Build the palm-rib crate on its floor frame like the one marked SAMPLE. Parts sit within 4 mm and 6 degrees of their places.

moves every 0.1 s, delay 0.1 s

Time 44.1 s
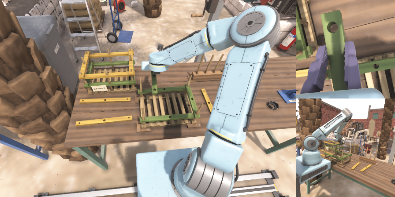C554 R513637396499576564600500502025e571548333 E494554

R471483457500497500500
R474493462499497500500e484489493
R479504469499497501500
R487512481
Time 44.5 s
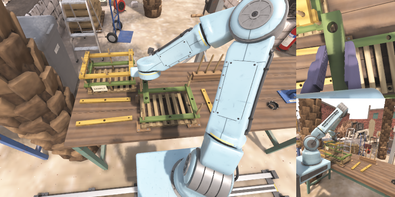C554 R501630378496577564600500507025e563540327 E494554

R494515491
R498511497
hold
hold
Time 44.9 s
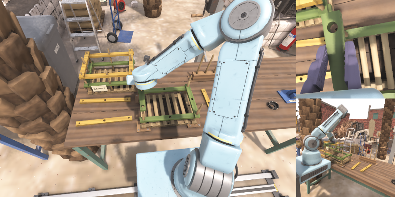C554 R497635372494577564600501508025e560542330 E494554

hold
R500506501
R500512501
R500517501
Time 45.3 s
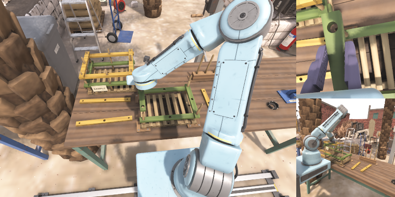C554 R497636372494577564600501508025e560543331 E494554

R500519500
R500523499e496518517
R500526500e495521519
R500526500e494521518
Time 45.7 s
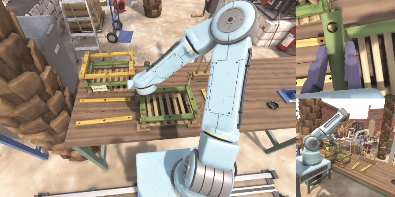C554 R497645372494577564600501508025e558549337 E494554

R500525499e494520516
R500527500e494522516
R500528500e494524516
R500523500e495520513
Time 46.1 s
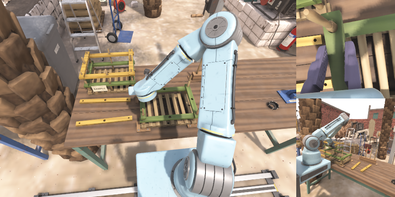C554 R497657372494577564600500508025e555558344 E494554

R500515500e496514509
R500507500e498507504
Re499502501
hold
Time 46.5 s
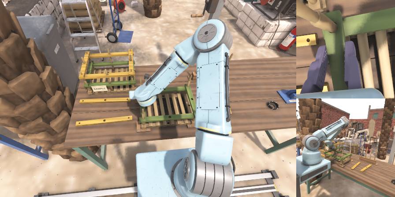C554 R497664372494577564600500508025e554565348 E494554

hold
R501500500500500499519
hold
R502499500500500500500
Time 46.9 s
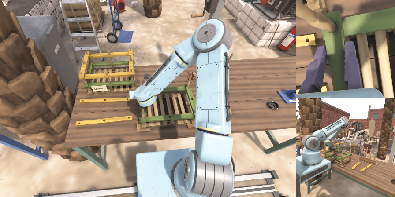C554 R497664372495577564600500508031e553564348 E494554

R502496500
R502486500
R500475500e508480486
R500462500e510470478
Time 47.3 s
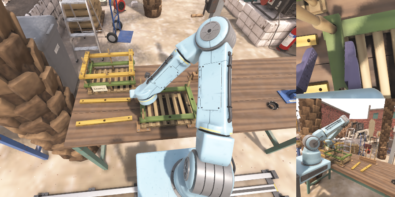C554 R498660372495577564600500508044e555562347 E494554

R500453500e511462470
R496449498500498500500e510461465
R491454497500494500500e507466467
R481473494500489500500e501482483
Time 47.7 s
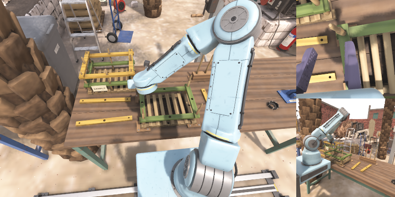C554 R496639372493577564599500511044e559546334 E494554

R473494491500484500500e495499500
R469510490500482500500e492511512
R469516489501481500500e490517518
R469518488501481500500e490519519
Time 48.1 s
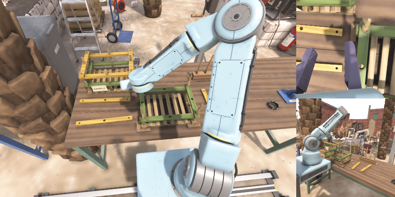C554 R485638368478576561594500534044e557544332 E494554

R469519489500482500500e489520519
R469518488500482501500
R470518488500482501500
R470518488500481500500
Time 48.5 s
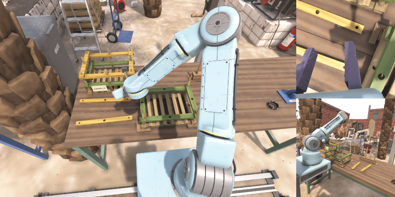C554 R471646363462576553581500558044e553552340 E494554

R469518488500481500500
R470518488500481501500
R470518488500481501500
R470518488500481501500e485524514
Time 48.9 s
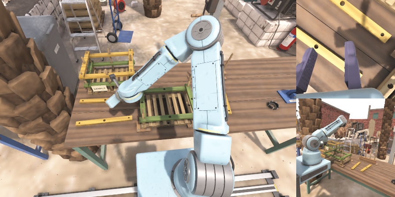C554 R457654358448576540561500579044e546561347 E494554

R469518488500482501500e483523512
R470518488500482501500e481521509
R471518487501481500500e479518507
R471517487500481500500
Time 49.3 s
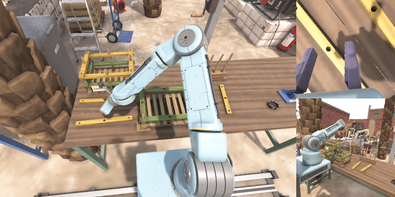C554 R444662353439575524537500593044e538570352 E494554

R471518487500482501500
R471518487500482501500
R472518488500482500500
R475514489500484500500
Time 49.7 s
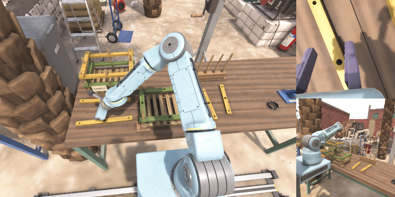C554 R431670348434575507509499600044e527578354 E494554

R479512490500487501500
R485510493500490501500
R490507496500493500500
R495503498
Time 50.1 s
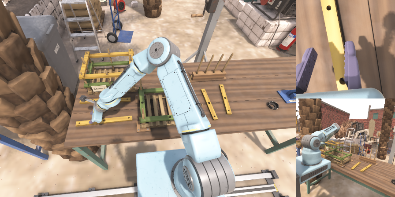C554 R423675344433574495491499600044e516581352 E494554

R498500500500499500500
R500500500
hold
hold
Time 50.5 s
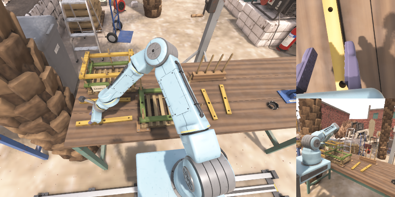C554 R422676344433574493489499599044e514581352 E494554

hold
R500508499
R500516498
R500520498e503524509
R501518497
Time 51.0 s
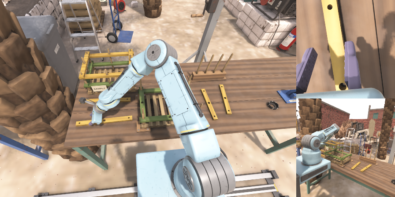C554 R422679343433574493489499599044e514584353 E494554

R501515496
R500511497500500500473
R500506498
R500502499
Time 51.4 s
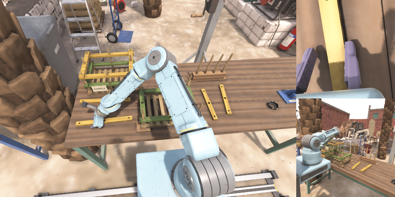C554 R422686342433574493489499599042e515592356 E494554

R501500499
hold
hold
hold
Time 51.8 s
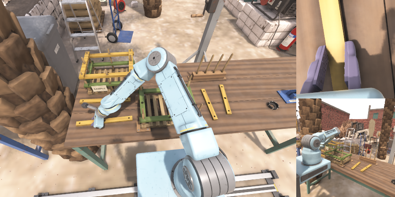C554 R422686342433574493489499599025e515593356 E494554

R500488500
R501476500
R504463501
R507456503
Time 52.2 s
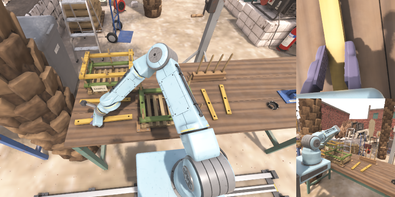C554 R423680342433574493489499599025e516588355 E494554

R511451506
R515453508
R524458511
R532466515
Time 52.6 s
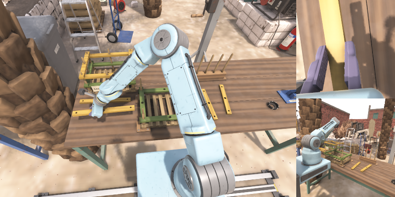C554 R428659345433574493489499599025e520566346 E494554

R538474519499501500500
R542480521
R544483522
R544484522
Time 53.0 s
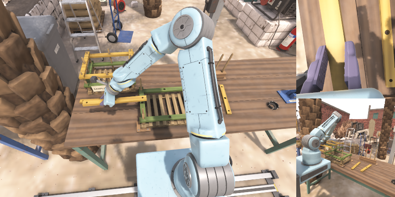C554 R443649351433574493490500599025e532552339 E494554

R543484522
R544483522
R544483522500501500500
R543483522
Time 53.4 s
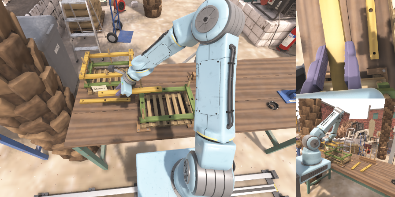C554 R463641361433574493490500599025e545544333 E494554

R543484522
R543484522
R544485522
R545486522500501499500
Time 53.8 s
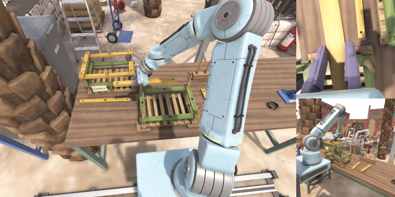C554 R485633371433574494491500600025e555539328 E494554

R545490522e521500495
R543494522
R537503519
R528511515
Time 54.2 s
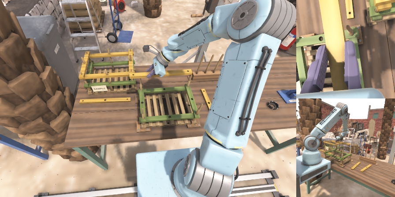C554 R504629380433574494492500600025e563539325 E494554

R517515509
R508515504
R502509501
hold
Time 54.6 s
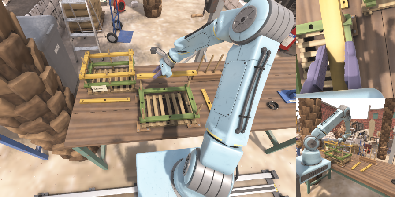C554 R511635383433574494492500600025e568543328 E494554

hold
hold
R499505500
R499511500
R499514500
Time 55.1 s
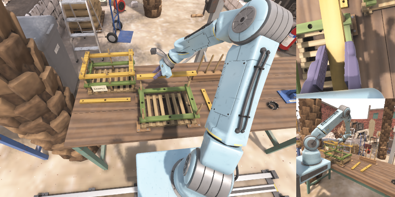C554 R511636383434575494492500600025e568544329 E494554

R500514500
R500518500
R500520500
R500518500
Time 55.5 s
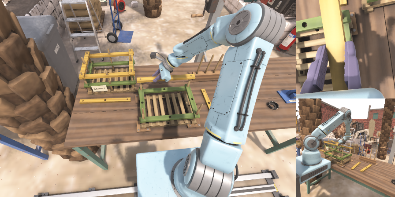C554 R511643383434574494492500600025e569548333 E494554

R500512500
R500506500
hold
hold
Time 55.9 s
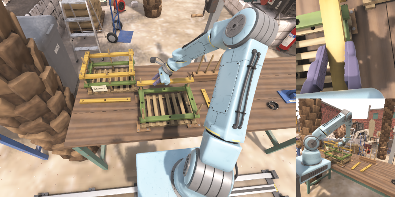C554 R511649383433574494492500600025e569551336 E494554

R500500501500500500519
hold
R500499502
R500496502
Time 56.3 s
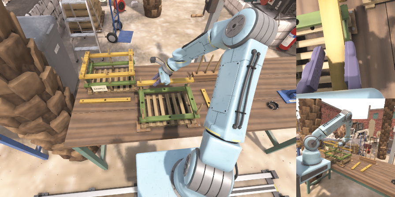C554 R511649383433574494492500600037e569551336 E494554

R499486501
R495476500
R482469499500501500500
R467469498500502501500e483484488
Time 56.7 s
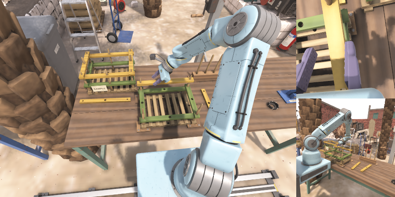C554 R510643384433574495492500600044e568548333 E494554

R455476497e479489494
R450486496500502500500e474494500
R447496497500502500500
R445504496500502501500
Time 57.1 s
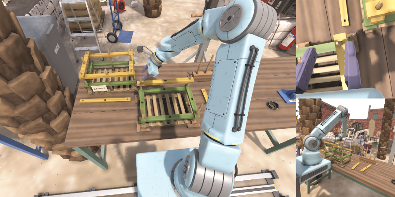C554 R492633383433574496494500600044e558543331 E494554

R446509497500502501500
R447509497501502500500
R447509496501502500500
R446510496500503500500
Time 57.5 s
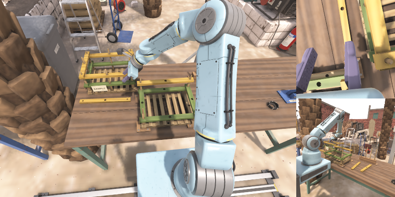C554 R468635382433574498497500600044e544546335 E494554

R447510497
R446509496500502501500
R447509497501502501500
R449512497501502500500
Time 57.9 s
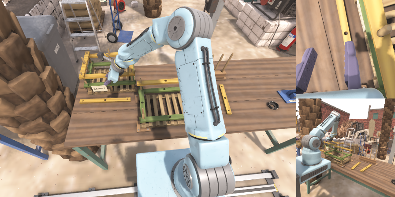C554 R448639381433574500500500600044e527551338 E494554

R458524497500502500500
R471537499
R486547501e491538521
R496550500
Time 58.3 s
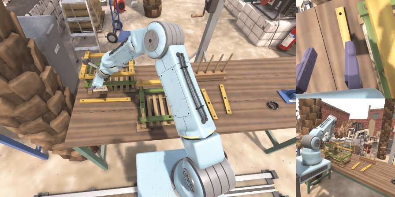C554 R426650380432574502503500600044e512561341 E494554

R501547500
R501541501
R500530500
R501521500
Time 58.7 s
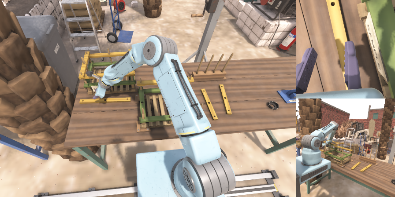C554 R425668380432573502503500600044e512577349 E494554

R501510500
hold
hold
hold
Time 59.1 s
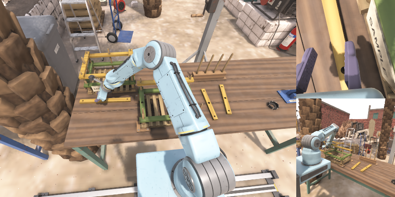C554 R425676380432573503503499600044e512582352 E494554

R500508501
R500516501
R500519501
R500518500
